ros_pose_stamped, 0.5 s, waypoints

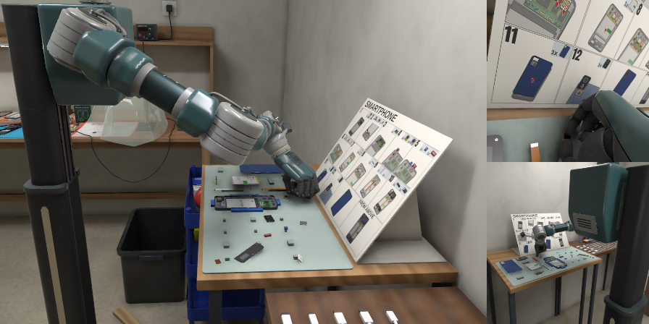R 559 -7 851, 5 3 -100, 80 -59 2, 0, tips 18 36 106, 19 58 108, 6 43 75, -10 40 66, -21 39 60. Base. Camera 308 -979 1306, 9 94 -33, 100 -8 2
pose: {position: {x: 0.5586, y: -0.0069, z: 0.8509}, orientation: {x: -0.892, y: -0.450, z: -0.028, w: 0.004}}
gripper: {position: 0.0000}
thumb: {thumb_x: 0.0175, thumb_y: 0.0359, thumb_z: 0.1065}
index: {index_x: 0.0187, index_y: 0.0580, index_z: 0.1082}
middle: {middle_x: 0.0064, middle_y: 0.0433, middle_z: 0.0748}
ring: {ring_x: -0.0104, ring_y: 0.0398, ring_z: 0.0658}
little: {little_x: -0.0212, little_y: 0.0391, little_z: 0.0600}
base: {forward: 0.0000, left: 0.0000, turn_left: 0.000}

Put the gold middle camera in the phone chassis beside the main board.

pose: {position: {x: 0.5351, y: -0.0099, z: 0.8631}, orientation: {x: -0.853, y: -0.521, z: -0.027, w: 0.007}}
thumb: {thumb_x: 0.0175, thumb_y: 0.0375, thumb_z: 0.1040}
index: {index_x: 0.0188, index_y: 0.0527, index_z: 0.1056}
middle: {middle_x: 0.0065, middle_y: 0.0434, middle_z: 0.0691}
ring: {ring_x: -0.0099, ring_y: 0.0400, ring_z: 0.0607}
little: {little_x: -0.0202, little_y: 0.0392, little_z: 0.0566}
base: {forward: -0.0001, left: -0.0001, turn_left: 0.000}
